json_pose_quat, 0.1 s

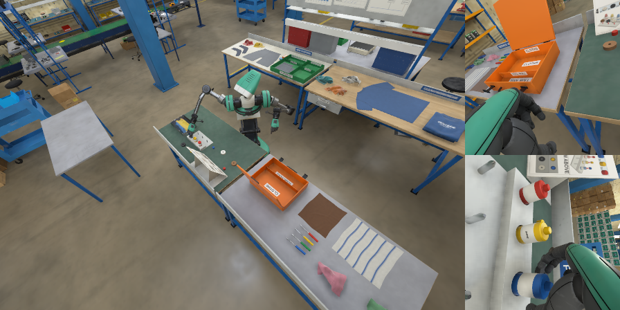R 238 -712 80, 1 -52 -86, 100 1 1, 57, tips 15 11 125, 24 82 126, 6 83 126, -10 40 66, -22 39 59. L 450 203 183, 6 -19 -98, -98 19 -9, 23, tips 15 -21 124, 15 -73 125, 6 -43 74, -10 -40 66, -21 -39 60. Base. Camera 1903 -119 1656, -63 -6 -78, 5 99 -12
{"right": {"position": [0.238, -0.712, 0.080], "rotation": [0.193, 0.679, 0.683, -0.186], "gripper": 0.057, "thumb": [0.015, 0.011, 0.125], "index": [0.024, 0.082, 0.126], "middle": [0.006, 0.083, 0.126], "ring": [-0.010, 0.040, 0.066], "little": [-0.022, 0.039, 0.059]}, "left": {"position": [0.450, 0.203, 0.183], "rotation": [0.038, 0.631, -0.769, 0.092], "gripper": 0.023, "thumb": [0.015, -0.021, 0.124], "index": [0.015, -0.073, 0.125], "middle": [0.006, -0.043, 0.074], "ring": [-0.010, -0.040, 0.066], "little": [-0.021, -0.039, 0.060]}, "base": [0.000, 0.000, 0.000]}

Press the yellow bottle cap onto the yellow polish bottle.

{"right": {"position": [0.237, -0.708, 0.095], "thumb": [0.015, 0.010, 0.125], "index": [0.024, 0.083, 0.126]}, "left": {"position": [0.450, 0.203, 0.182], "gripper": 0.022, "thumb": [0.015, -0.020, 0.124], "ring": [-0.010, -0.040, 0.065], "little": [-0.021, -0.039, 0.059]}}
